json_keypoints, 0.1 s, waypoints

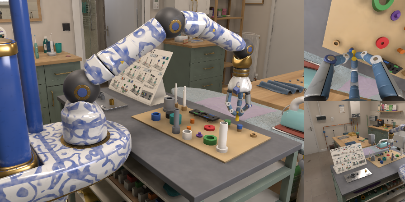R 636 -142 96, 2 0 -100, -2 100 0, 8, tips 0 -12 146, 10 5 146, -11 6 146. Base. Camera -257 -836 503, 54 78 -32, 82 -57 0
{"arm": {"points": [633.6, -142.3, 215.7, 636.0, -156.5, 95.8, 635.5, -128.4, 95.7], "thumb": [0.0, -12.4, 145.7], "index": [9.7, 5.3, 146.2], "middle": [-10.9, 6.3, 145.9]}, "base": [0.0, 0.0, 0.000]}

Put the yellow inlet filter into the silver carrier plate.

{"arm": {"points": [597.0, -57.5, 218.6, 599.4, -67.0, 98.6, 597.5, -47.1, 98.6], "thumb": [0.0, -3.5, 141.1], "index": [-2.8, -1.6, 138.5], "middle": [1.6, -0.6, 139.0]}, "base": [0.1, -0.3, 0.000]}
